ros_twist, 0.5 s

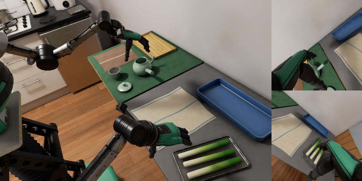R 448 -302 146, 0 0 -100, 100 0 0, 96, tips 15 -12 123, 21 106 124, 4 106 125, -13 107 122, -28 104 102. L 584 126 235, 0 0 -100, -100 0 0, 96, tips 15 12 123, 21 -106 124, 4 -106 125, -13 -107 122, -28 -104 102. Base. Camera 291 -582 692, 24 71 -66, 87 -46 -17

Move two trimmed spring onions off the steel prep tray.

right_twist: {linear: {x: 0.000, y: 0.000, z: 0.000}, angular: {x: 0.00, y: 0.00, z: 0.00}}
right_gripper: {position: 0.096}
right_thumb: {thumb_x: 0.000, thumb_y: 0.000, thumb_z: 0.000}
right_index: {index_x: 0.000, index_y: 0.000, index_z: 0.000}
right_middle: {middle_x: 0.000, middle_y: 0.000, middle_z: 0.000}
right_ring: {ring_x: 0.000, ring_y: 0.000, ring_z: 0.000}
right_little: {little_x: 0.000, little_y: 0.000, little_z: 0.000}
left_twist: {linear: {x: 0.000, y: 0.000, z: 0.000}, angular: {x: 0.00, y: 0.00, z: 0.00}}
left_gripper: {position: 0.096}
left_thumb: {thumb_x: 0.000, thumb_y: 0.000, thumb_z: 0.000}
left_index: {index_x: 0.000, index_y: 0.000, index_z: 0.000}
left_middle: {middle_x: 0.000, middle_y: 0.000, middle_z: 0.000}
left_ring: {ring_x: 0.000, ring_y: 0.000, ring_z: 0.000}
left_little: {little_x: 0.000, little_y: 0.000, little_z: 0.000}
cmd_vel: {linear: {x: 0.125, y: 0.070}, angular: {z: -0.046}}
